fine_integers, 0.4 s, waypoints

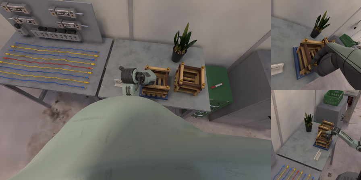R 465 -149 168, 0 0 -100, 44 -90 0, 3, tips 20 45 148, 31 67 150, 7 67 149, -14 51 68. Base. Camera 91 -11 878, 43 -8 -90, -19 -98 0
46483,-14910,16788,-30619,-7012,47,284,1978,4506,14785,3128,6677,15022,750,6722,14859,-1354,5100,6836,0,0,0

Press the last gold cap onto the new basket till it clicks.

46505,-15045,17243,-30622,-6990,54,3827,1981,2682,14850,3132,8440,15018,828,8411,14975,-1351,4842,7942,-1,0,3
